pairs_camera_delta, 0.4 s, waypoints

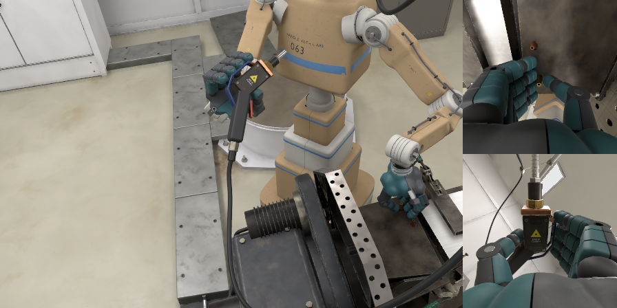R 32 -177 1050, 25 -14 -96, -64 -76 -6, 55, tips 0 -44 180, 43 37 183, 14 37 183, -14 37 183, -43 37 183. L 563 168 1431, 25 68 69, -96 27 9, 11, tips 0 20 181, 43 -17 184, 14 -17 184, -14 -17 184, -43 -17 184. Camera 2017, -11 -71 -69

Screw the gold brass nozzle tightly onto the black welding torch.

R: position x=+1 y=-3 z=-1 rotation rx=-1.1 ry=+0.2 rz=+0.3 grip=-15 thumb thumb_x=+0 thumb_y=+29 thumb_z=-6 index index_x=+0 index_y=-10 index_z=-2 middle middle_x=+0 middle_y=-14 middle_z=-5 ring ring_x=+0 ring_y=-13 ring_z=-4 little little_x=+0 little_y=-10 little_z=-2 | L: position x=+1 y=+0 z=+0 rotation rx=+0.0 ry=+0.1 rz=-0.1 grip=-11 thumb thumb_x=+0 thumb_y=-3 thumb_z=+0 index index_x=+0 index_y=+7 index_z=+0 middle middle_x=+0 middle_y=+7 middle_z=+0 ring ring_x=+0 ring_y=+3 ring_z=+0 little little_x=+0 little_y=+7 little_z=+0
